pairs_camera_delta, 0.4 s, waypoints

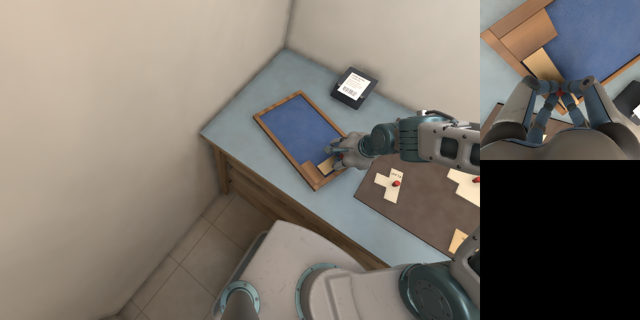R 332 -12 755, 0 13 99, 68 -72 10, 11, tips 0 -15 156, 15 0 156, 0 16 157, -15 0 157. Base. Camera 727, 0 -44 -90

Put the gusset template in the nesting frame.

position x=+3 y=+5 z=+5 grip=-11 thumb thumb_x=+0 thumb_y=+17 thumb_z=-10 index index_x=-29 index_y=+0 index_z=-19 middle middle_x=-1 middle_y=-31 middle_z=-21 ring ring_x=+31 ring_y=+0 ring_z=-22 | base forward=+0 left=+0 turn_left=+0.0
